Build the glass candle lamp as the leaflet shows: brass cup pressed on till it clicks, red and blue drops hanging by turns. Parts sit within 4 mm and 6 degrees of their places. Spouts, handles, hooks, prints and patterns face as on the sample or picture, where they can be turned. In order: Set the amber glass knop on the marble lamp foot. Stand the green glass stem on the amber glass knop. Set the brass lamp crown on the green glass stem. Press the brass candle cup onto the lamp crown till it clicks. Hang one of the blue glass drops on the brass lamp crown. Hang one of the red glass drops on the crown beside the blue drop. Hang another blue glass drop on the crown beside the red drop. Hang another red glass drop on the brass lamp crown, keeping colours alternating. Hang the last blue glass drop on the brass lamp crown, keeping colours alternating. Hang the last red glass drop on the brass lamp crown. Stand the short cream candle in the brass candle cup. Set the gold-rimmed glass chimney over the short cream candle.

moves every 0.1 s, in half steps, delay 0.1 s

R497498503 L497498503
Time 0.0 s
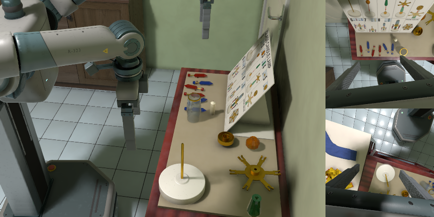C539 R479666432500600500502500600128e399592402 L537664570500600500498500400128e474611625

R499498501
R500498500499500499500
R504498496498500496500
R508500491497498492500
R512500487496498490500e497496503
R519500483494496486500e494492506
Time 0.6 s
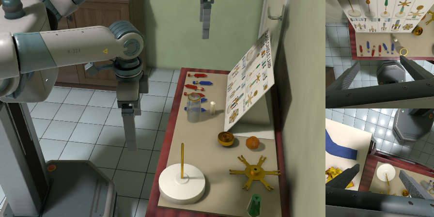C539 R480666431503600499502501600128e398593401 L537664570500600500498500400128e474611625

R524500478491496483500e492490506
R528500474490494479500e489492503
R533498468490492476500e484492502
R537496464488490475500e482492502
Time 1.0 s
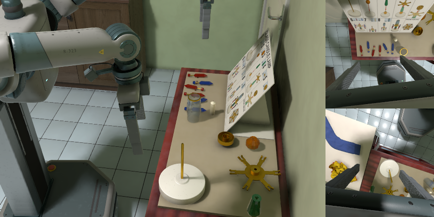C539 R485667427512599495499505600128e396591402 L537664570500600500498500400128e474611625

R542492460487488471500e479492502
R543490458484486468500e476492502
R544486457482484466500e470492502
R544482457481480465500e469492501
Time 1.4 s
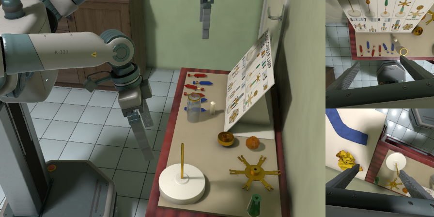C539 R492666420529595489494513599128e391590402 L537664570500600500498500400128e474611625

R544474457479478464500e466492501
R544470459478474462500e462492499
R542466462477472461500e459494499
R538462470475468459500e456496499
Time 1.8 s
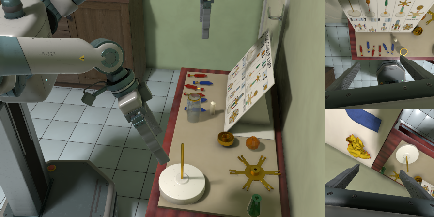C539 R500663413549586484485527595128e384589401 L537664570500600500498500400128e474611625

R532456478475464459500e453498500
R529452489477462458500e452502498
R526446502481462457500e450508494
R523442517486462454500e450516488
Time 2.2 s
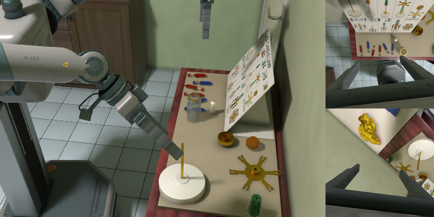C539 R506656409571569485475544586128e375589401 L537664570500600500498500400128e474611625

R519436529495462451500e450528480
R514432538503460448500e450546468
R508428541510460446500e452566457
R501432537512460447500e458588446
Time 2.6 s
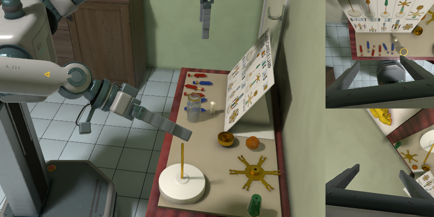C539 R509646413589546501471554579128e366595397 L537664570500600500498500400128e474611625

R495442528509462450500e465608438
R492456523503464453500
R489470526501464456500
R489484537496462460500e502632443
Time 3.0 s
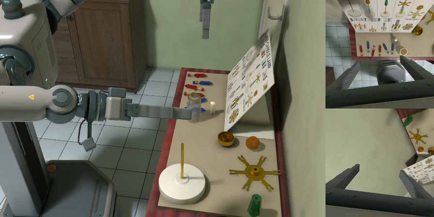C539 R509637417595520523470559575128e361613387 L537664570500600500498500400128e474611625

R490494551492460462500e517632450
R490506571489456465500e530636454
R489518587487454468500e547630462
R489528601482452469500e562620470
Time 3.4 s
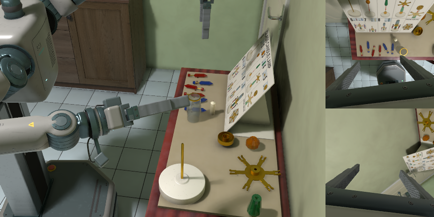C539 R507636425590501544467568565128e364634380 L537664570500600500498500400128e474611625

R490538612480450472500e575612477
R488546625475448474500e586606483
R487554632471448478500
R486562636467448479500
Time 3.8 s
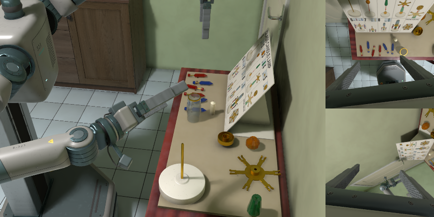C539 R506643443573495568463580547128e376651377 L537664570500600500498500400128e474611625

R487568637463448481500e609572505 Le501502496
R487574635459448482500e619560512
R489580636453448483500e626544519
R490588635449450484500e629530524
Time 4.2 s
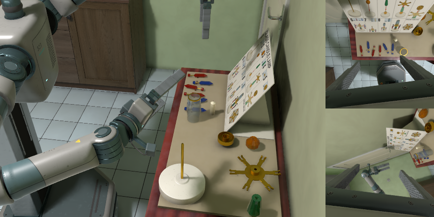C539 R504654464551504586463591518128e393662378 L537664570500600500498500400128e474611626

R494588619445456486500
R498586603442460486500
R503584589440464484500e620496540
R510582573439468486500e613480542
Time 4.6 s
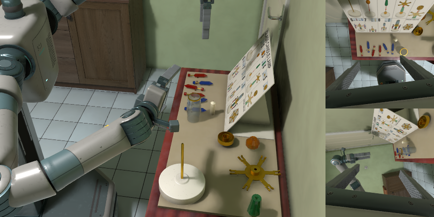C539 R504669484529528591471594480128e413664383 L537664570500600500498500400128e473611626

R517576558437472484500e608470546
R524570545437476484500e601464547
R530560532436480483500e599460553
R537550519437484481500e590452553 Le503502494
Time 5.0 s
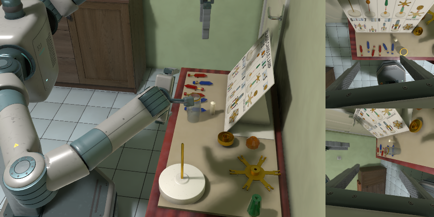C539 R507682493518556580485583446128e429659390 L537664570500600500498500400128e473611626

R544538509439488480500e582446553
R548528499440490479500e572440552
R552516492442494480500
R553504485444496480500
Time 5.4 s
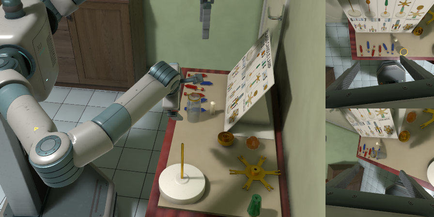C539 R514689495520579558498560420128e441649399 L537664570500600500498500400128e473611625

R553494482449500478500
R552486481451500478500e545444549
R550478479456502477500e538446544
R548472479459504480500e533448543
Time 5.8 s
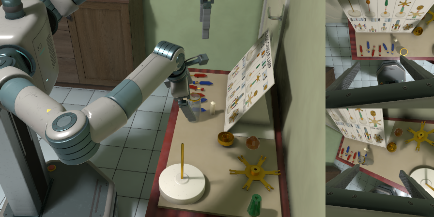C539 R523688492530589534504534406128e449640406 L537664570500600500498500400128e473611625

R543468478463504481500e528450540
R538466481467504482500
R534466482471504484500
R528470485476504485500
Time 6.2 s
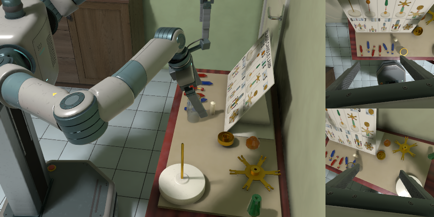C539 R531684488540591515505514401128e452632412 L537664570500600500498500400128e473611625

R522472488480504486500
R518476493486502489500
R511480494489502492500
R507486496
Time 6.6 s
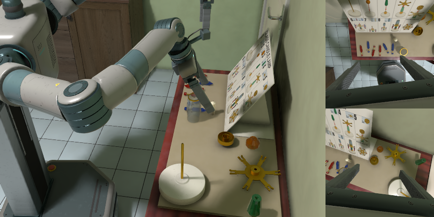C539 R535679486546588504504503400128e454629415 L537664570500600500498500400128e473611625

hold
hold
R499498501
hold
hold
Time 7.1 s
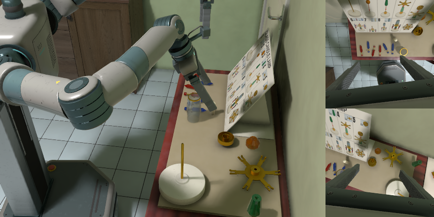C539 R536679485548588502503500400128e454628416 L537664570500600500498500400128e473611625

hold
hold
R496496504
hold
hold
R496496502
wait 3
R511508491500498497460
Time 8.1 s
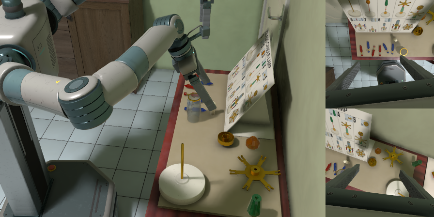C539 R536678486548588502503500400128e454628416 L537664570500600500498500400128e473611625

R529522478500496494460
R554542464501492493460
R573560453503490491473e503548486
R591578451501488490500e510556493
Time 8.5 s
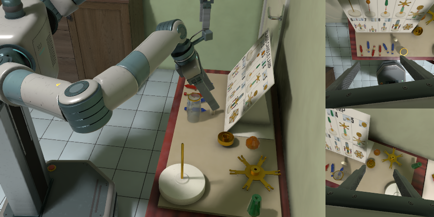C539 R541683482550587504506501400071e454633414 L537664570500600500498500400128e473611626

R601592455501488487500e518566501
R603604479500488486500e530568518
R601610508501488484500
R591612543501486484500
